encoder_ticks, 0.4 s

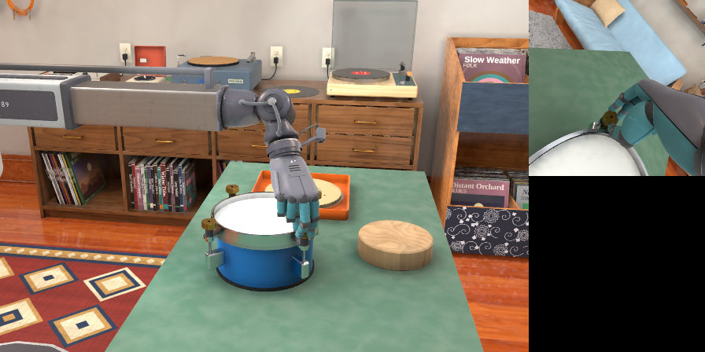R joints 27 91 284 -33 -73 65, 751 -455 139, 1 1 -100, 4 -100 -1, 13, tips 12 31 121, 27 62 123, 6 56 121, -8 29 64, -17 31 57. Torso joints 609. Base. Camera 449 -1343 592, 24 91 -35, 97 -25 0
2355,3079,284,1677,1214,2793,13,12,31,121,27,62,123,6,56,121,-8,29,64,-17,31,57,609,0,0,2048

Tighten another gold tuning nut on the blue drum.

2355,3079,284,1677,1214,2793,0,28,64,104,20,39,114,5,45,116,-8,29,63,-16,31,58,609,0,0,2048
